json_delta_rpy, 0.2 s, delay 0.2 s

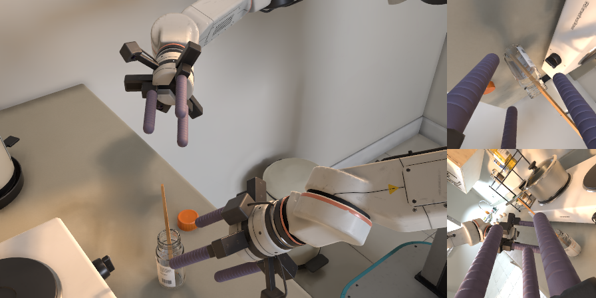R 749 -225 225, 57 82 -9, 82 -57 0, 48. L 789 -98 86, 37 -64 -67, 92 14 37, 82. Camera 1068 317 665, -48 -63 -61, -79 61 1

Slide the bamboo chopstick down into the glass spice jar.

{"right": {"position": {"x": -0.1, "y": -0.2, "z": 0.0}}, "left": {"position": {"x": -9.8, "y": 17.0, "z": 19.2}}}
